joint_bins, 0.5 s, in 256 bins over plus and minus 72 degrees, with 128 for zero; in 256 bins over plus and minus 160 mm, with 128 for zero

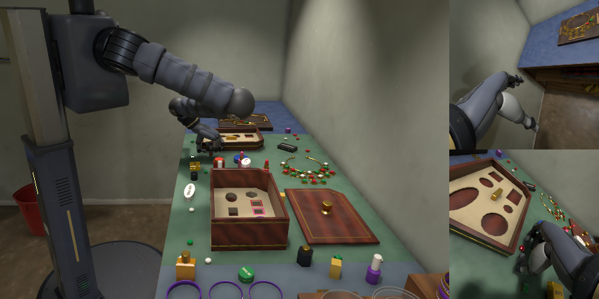R joints 60 41 -104 126 22 -107 133, 393 -191 788, 4 -4 -100, 74 -67 5, 16, tips 17 25 107, 17 69 108, 6 43 74, -10 40 66, -22 39 59. L joints -5 66 38 129 72 -96 23, 397 414 1063, 0 0 -100, -100 0 0, 96, tips 15 12 123, 21 -106 124, 4 -106 125, -13 -107 122, -28 -104 102. Torso joints 686. Base. Camera -351 -1050 1290, 63 67 -39, 73 -68 2

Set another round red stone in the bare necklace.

125 127 129 123 127 129 130 16 128 131 128 129 122 128 128 128 128 128 128 128 128 128 128 128 128 127 128 128 128 128 255 128 128 128 128 128 128 128 128 128 128 128 128 128 128 128 128 128 128 128
